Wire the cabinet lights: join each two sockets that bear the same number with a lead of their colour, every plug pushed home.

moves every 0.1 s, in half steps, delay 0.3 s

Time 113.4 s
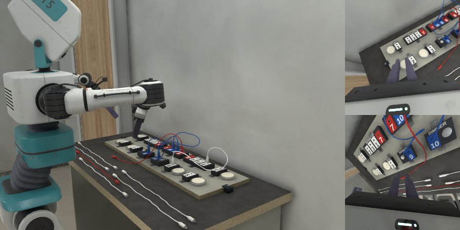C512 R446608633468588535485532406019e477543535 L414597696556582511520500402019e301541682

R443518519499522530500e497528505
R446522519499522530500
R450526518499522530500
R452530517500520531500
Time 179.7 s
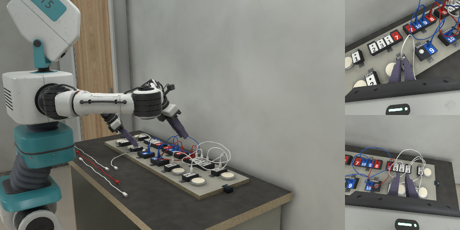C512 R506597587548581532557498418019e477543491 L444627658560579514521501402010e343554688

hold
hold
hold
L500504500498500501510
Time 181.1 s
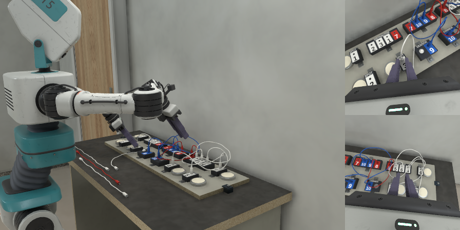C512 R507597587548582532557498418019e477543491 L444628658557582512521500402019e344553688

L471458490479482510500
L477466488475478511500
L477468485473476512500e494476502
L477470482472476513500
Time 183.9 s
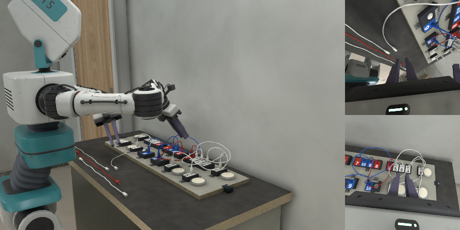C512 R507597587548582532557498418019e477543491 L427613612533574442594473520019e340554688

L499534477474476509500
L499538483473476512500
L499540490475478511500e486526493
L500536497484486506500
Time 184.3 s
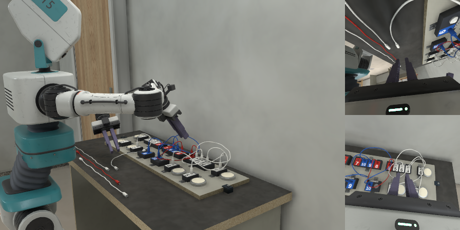C512 R507597587548582532557498418019e477543491 L427620606539565434590487541019e337561688

L500528500
hold
L500504500
hold
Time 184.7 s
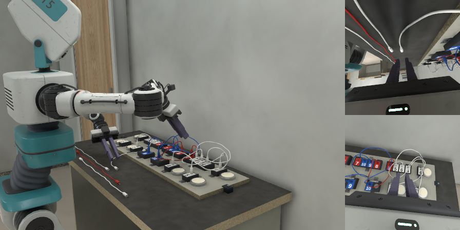C512 R507597587548582532557498418019e477543491 L427627604544557431584500554019e334567686

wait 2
L501520502
L504540502
L503540500
L500528500
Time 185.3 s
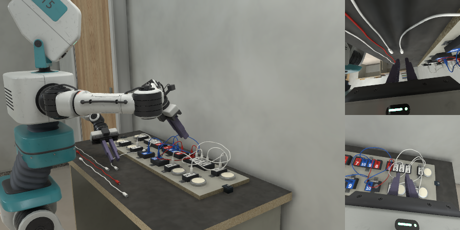C512 R507597587548582532557498418019e477543491 L427629604544557431584500553019e334568686

L498516501501500502500
hold
hold
hold
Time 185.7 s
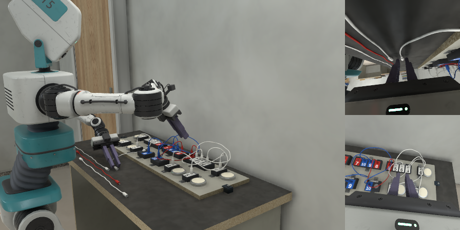C512 R507597587548582532557498418019e477543491 L427636604544557431585500553019e335572684

L500500500500500500481
hold
hold
hold
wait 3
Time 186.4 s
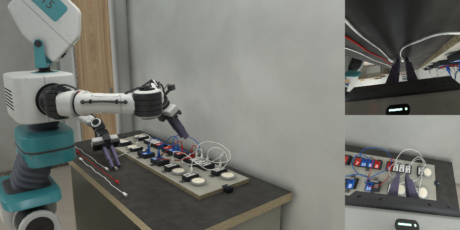C512 R507597587548582532557498418019e477543491 L427637604543558431585500553019e336572684

hold
L501468502504502499500
L504438505510506499500
L507428512521512500500
L512432521528516500500
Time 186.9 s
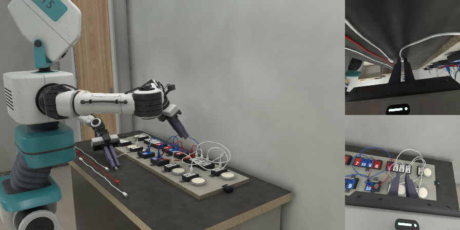C512 R507597587548582532557498418019e477543491 L427637604543558431585500553010e336572684

L516440531531516500500
L519446541531516500500e538442505
L524454550531518500500
L528464555533518501500
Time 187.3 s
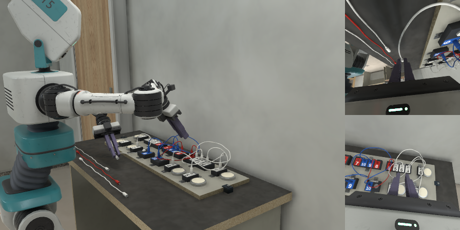C512 R507597587548582532557498418019e477543491 L429623607539567437588492546010e339561687

L529472556533518501500
L530478561533518499500
L530484564533516499500
L530488564533516499500
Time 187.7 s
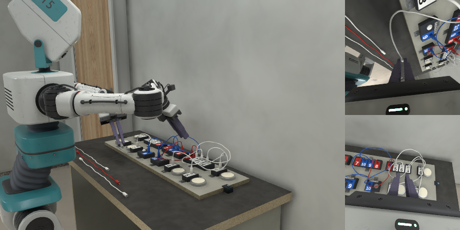C512 R507597587548582532557498418019e477543491 L434613618531581450594483531010e347550688

L532490562534518500500
L532490562534518500500
L530490564531516500500
L530492564533516499500e528472487
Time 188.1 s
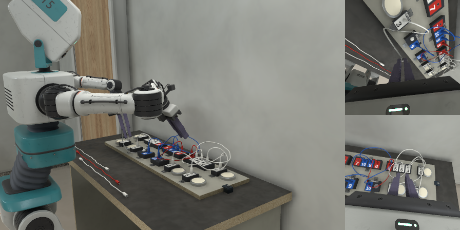C512 R507597587548582532557498418019e477543491 L440609631526591468596477514010e355544686

L530492564534516500500e531470484
L532490562534516500500e527476485
L532492562533518499500e527482485
L530492564533518499500e522484486
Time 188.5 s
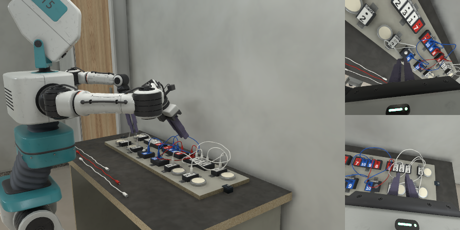C512 R507597587548582532557498418019e477543491 L446607644523596485597477497010e362538683

L530492564533516499500e522486486
L529496562533516499500e522488486
L530500564533518499500
L530506564533518499500
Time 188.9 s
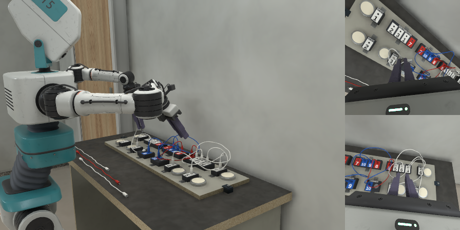C512 R507597587548582532557498418019e477543491 L454605659523597509595480476010e368534680

L529514562533516499500
L528524558534516500500
L523540549533518501500
L518552537530516498500
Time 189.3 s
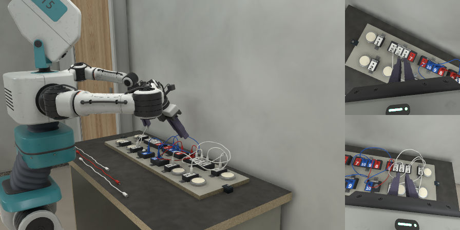C512 R507597587548582532557498418019e477543491 L459604672525593527592486462010e372533678

L510562521519510497500e513522494
L504564507507504499500
L500544500
L499522498
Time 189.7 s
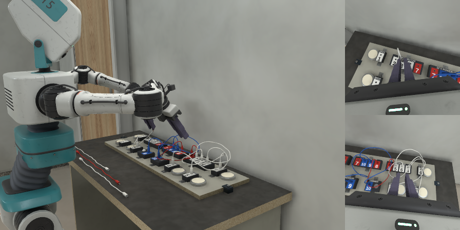C512 R507597587548582532557498418019e477543491 L465611683529584546586498449010e376537676

L500506500
hold
L500500500
hold
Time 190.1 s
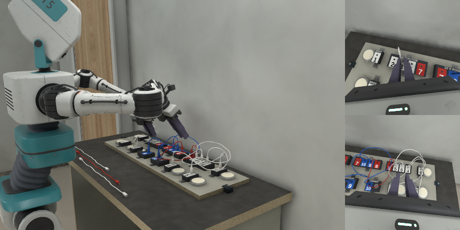C512 R507597587548582532557498418019e477543491 L466622685531581549584501446010e378541675

hold
L500506500
L500512500
L500518500
L499520498
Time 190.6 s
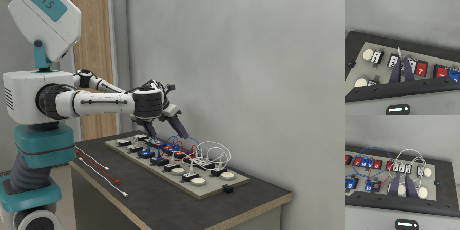C512 R507597587548582532557498418019e477543491 L466623685531581549584500446010e378541675

L497522497
L496528495
L495534494
L495540494
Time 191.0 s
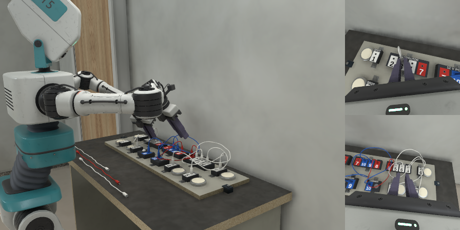C512 R507597587548582532557498418019e477543491 L466626685531581550584501446010e379543675

L494534492
L495532494
L496520495
L499506498
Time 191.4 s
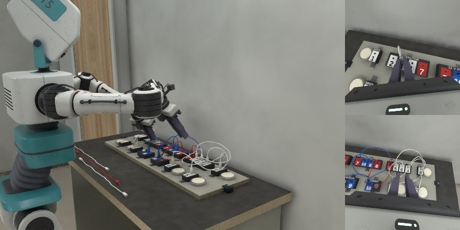C512 R506597587548581532557498418019e477543491 L466627685533579552584500447010e379545675

L499504498
hold
hold
hold
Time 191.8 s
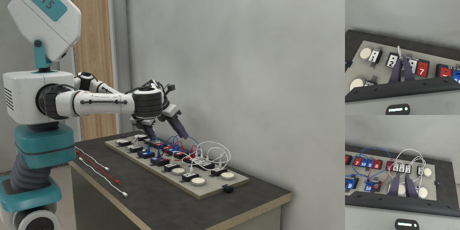C512 R507598587548582532557498418019e477543491 L466627685532580550584500446010e379544675

L499504498498500501510
L499504498498500501509
hold
hold
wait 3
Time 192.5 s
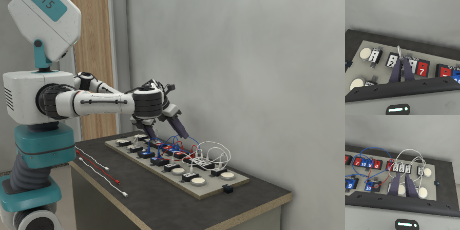C512 R507597587548582532557498418019e477543491 L466627685531581550584501446016e379544675

hold
L490472482e493474504
L478442464497500500500e484456509
L472432458487492500500
L472442458474484501500
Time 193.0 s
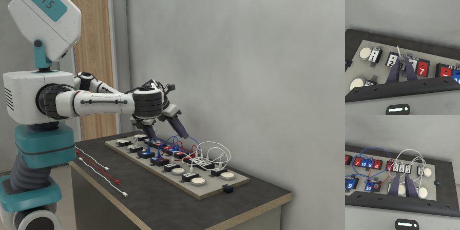C512 R507597587548582532557498418019e477543491 L465628685531581550584501446019e379544675

L473448455467482499500
L470456452466482500500
L469464448466482500500
L466470445466480500500e478488511
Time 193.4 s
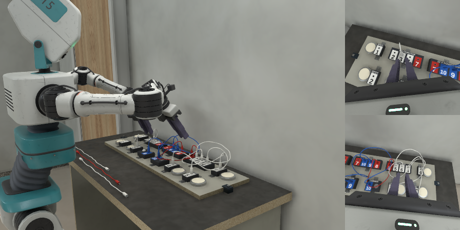C512 R507597587548582532557498418019e477544491 L460615676529586543587495451019e375536677

L465478443466482500500e472490513
L465486440466482500500
L464494439466482500500
L464498439466482500500
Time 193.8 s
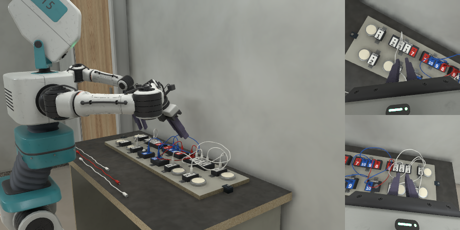C512 R507597587548582532557498418019e477544491 L453607665525594524593484467019e368534680

L464502439466482500500
L464506439464482501500
L464508439464482501500
L465510440466482500500e462522514
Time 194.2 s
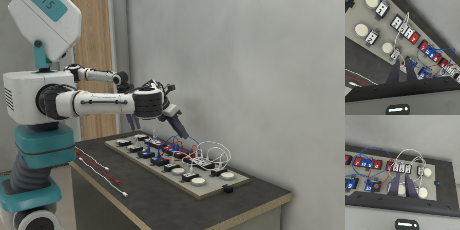C512 R507597587548582532557498418019e477543491 L446605653524597505596477482019e362535683

L465512440466482500500e461520512
L464512439466482500500
L464512439466482500500
L464512439466482500500
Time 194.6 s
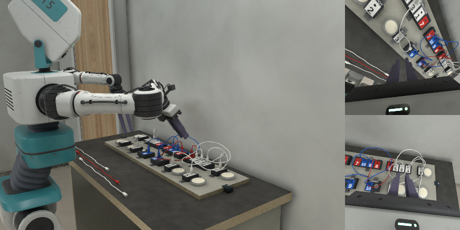C512 R507597587548582532557498418019e477543491 L438606638525595481597475505019e354540686

L464514439466482500500
L465516440466482500500
L467522442466482500500
L465526443466482500500
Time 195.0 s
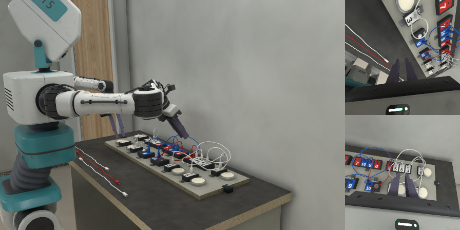C512 R507597587548582532557498418019e477543491 L430609625530587461595479524019e345546688

L466534445466482500500
L470542449467480499500e456536495
L477554460466482497500e462536492
L482560473467484499500
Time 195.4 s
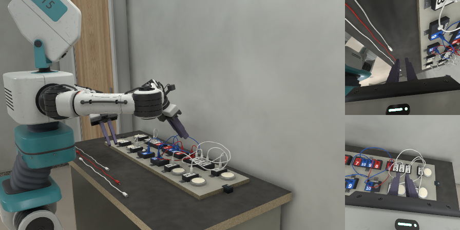C512 R507597587548582532557498418019e477543491 L422613612537575445590487542019e334553689

L491550489482490500500
L497532497494496500500
L499514498
L500504500
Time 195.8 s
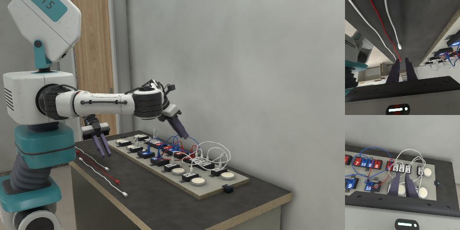C512 R507597587548582532557498418019e477544491 L417624603546559434583498556019e326562687

hold
hold
hold
L501522502
L504542502
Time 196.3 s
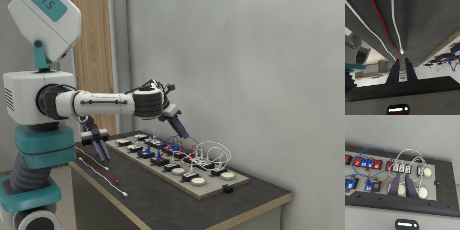C512 R507597587548582532557498418019e477544491 L417629602547557433582500557019e326564686

L503542500498500501500
L501530502
L501516502
hold
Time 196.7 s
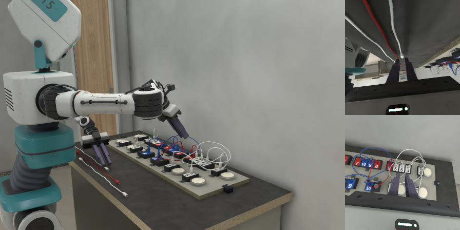C512 R507597587548582532557498418019e477544491 L417633602547557433582500557019e327567686

hold
L500504503501500502481
hold
hold
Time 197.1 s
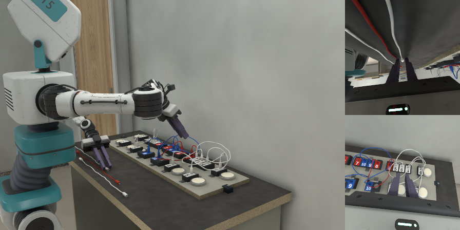C512 R507597587548582532557498418019e477543491 L417637602547557432582500557019e327569685

hold
hold
hold
hold
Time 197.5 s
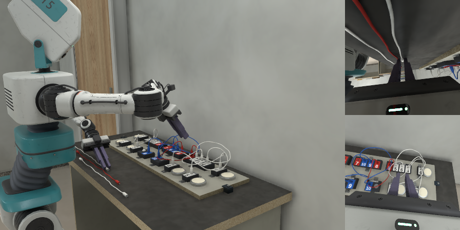C512 R507597587548582532557498418019e477544491 L417637602546557432582501557011e327569685

hold
L504472505507502499500
L504442507513504500500
L502430512520512499500
L503434519527516501500
L503440531531518503500
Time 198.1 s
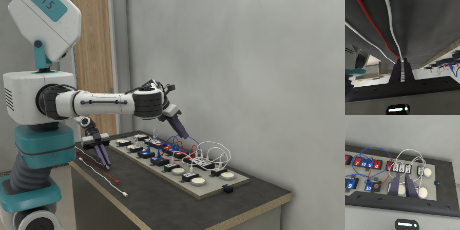C512 R507597587548582532557498418019e477544491 L418633603546559434583499556010e328567686

L505446540533518501500
L506454547531518500500e522450505
L507462555531518500500e517456504
L508470559533518501500
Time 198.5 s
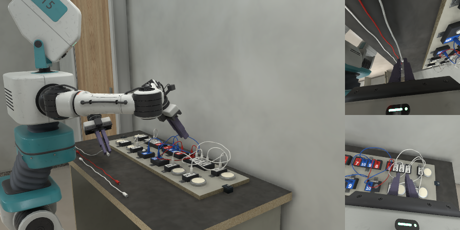C512 R507597587548582532557498418019e477544491 L418619608538572443589489545010e330557688

L507476562533518501500
L509482563533518501500
L507484565533518501500
L507488565534518500500
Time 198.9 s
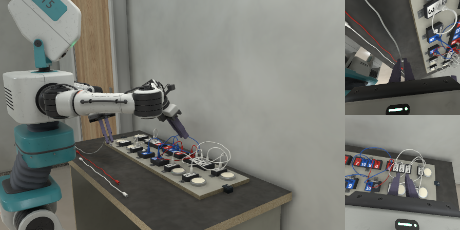C512 R507597587548582532557498418019e477543491 L419611621531585457594480528010e334548689

L508490566533518499500
L507492565533518501500
L506492566533518501500
L506492566533518501500e509476498
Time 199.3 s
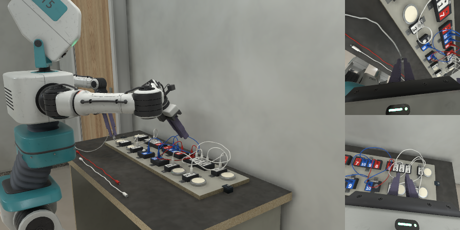C512 R507597587548582532557498418019e477543491 L421608635526593476597476509010e338543689

L508490566533518501500
L508490566534518500500
L507492565534518500500
L506494566533518501500
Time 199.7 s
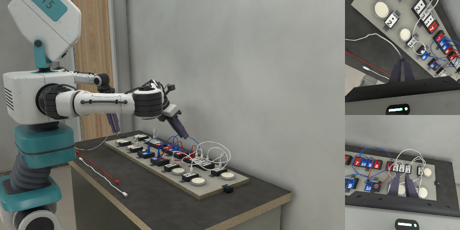C512 R507597587548582532557498418019e477543491 L422606648523597493597476492011e340538689

L507496567533518501500
L507502567531518500500
L507506565533518499500
L506514563534518500500e496498501
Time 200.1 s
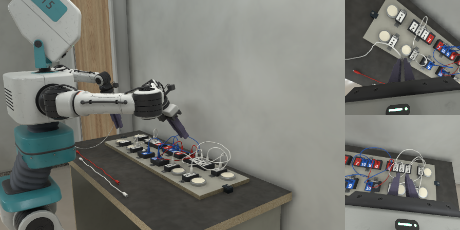C512 R507597587548582532557498418019e477543491 L424604664523596516594482471011e342536688

L505524559534518500500
L506538550531518500500
L504552539530516501500
L502562522520510499500
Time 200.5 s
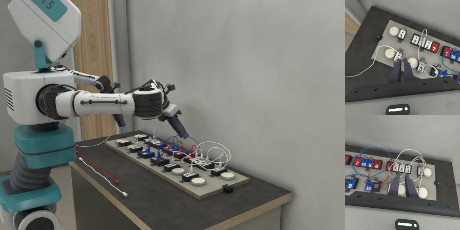C512 R507597587548582532557498418019e477544491 L425606678527589536589492455011e341536688

L501564507
L498544501
L499522498500500500500
hold
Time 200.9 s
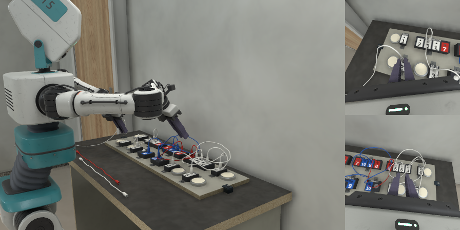C512 R507597587548582532557498418019e477544491 L426616685530582548584500446011e343541689

L500502500
hold
hold
hold
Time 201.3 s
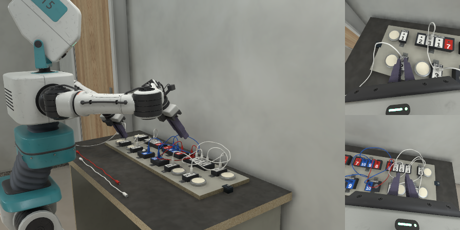C512 R507597587548582532557498418019e477544491 L426623685531582549584500446011e343544689

L500506500
L500512503e504500499
L498516501e509502498
L499518498e506506498
L499522496
L496528495
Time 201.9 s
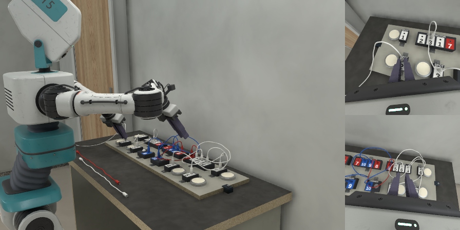C512 R507597587548582532557498418019e477543491 L426625685531582549584500446011e344544689

L495534494
L495538494
L494534492
L494530492
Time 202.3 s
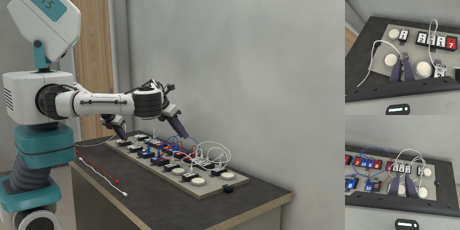C512 R506597587548582532557498418019e477543491 L426626685532580550584500446011e345545688

L496518495
L499504498
L499502498
hold
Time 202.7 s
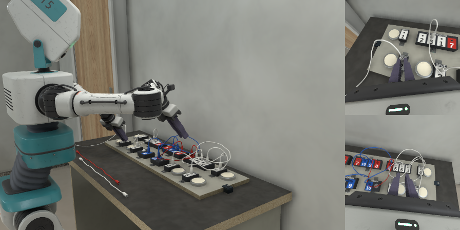C512 R506597587548581532557498418019e477543491 L426627685533579552585500447011e345547688

L499502498
hold
L499502498498500501510
L499502498498500501508
hold
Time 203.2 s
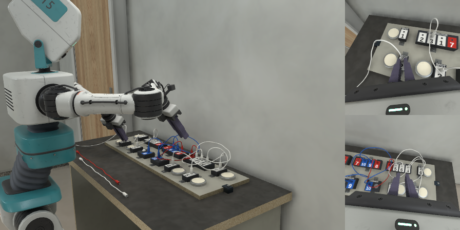C512 R507597587548582532557498418019e477544491 L426627685531581549584500446011e345546688

hold
hold
hold
hold
hold
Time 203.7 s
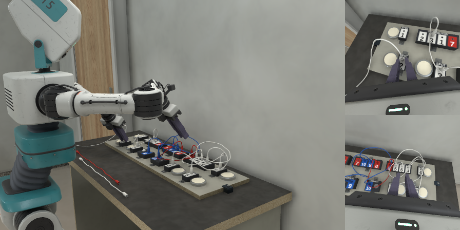C512 R507597587548582532557498418019e477544491 L426628685531582549584500446019e344546688

L489470483
L477442467500502503500e490466501
L473434462497508513500
L471442469494516524500
L465450477492520531500
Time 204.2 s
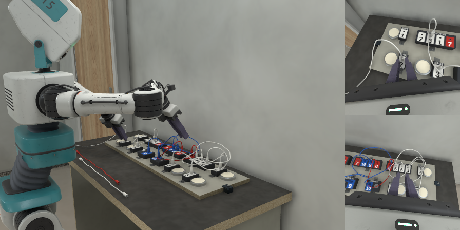C512 R507597587548582532557498418019e477544491 L425625684531582548584500446019e344545689

L456454485493522532500
L450462493493522532500
L445470499490520532500
L441478508490520532500
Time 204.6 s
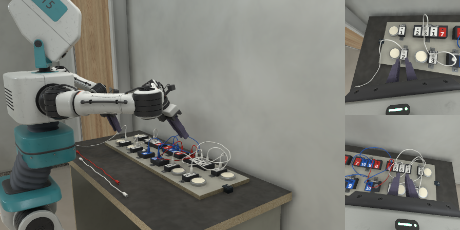C512 R507597587548582532557498418019e477543491 L417611677521588542576512436019e341536688

L439486515493522532500
L439494520493522532500
L440500525492520531500
L441504529492520531500e480500498
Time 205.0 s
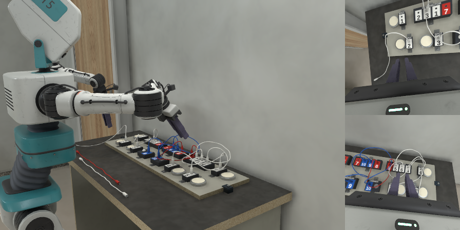C512 R507597587548582532557498418019e477543491 L405605677506594533560523423019e335532688

L441506529493522532500e487494497
L444508529493522532500e489498499
L444508529493522532500
L442508530493522532500
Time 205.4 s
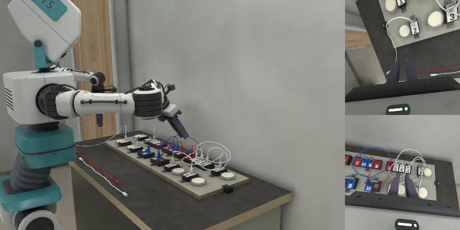C512 R507597587548582532557498418019e477543491 L391605683489595528540530413019e329532688

L442510530492522531500
L444510529492522531500
L444510529493520532500
L444512529494520531500
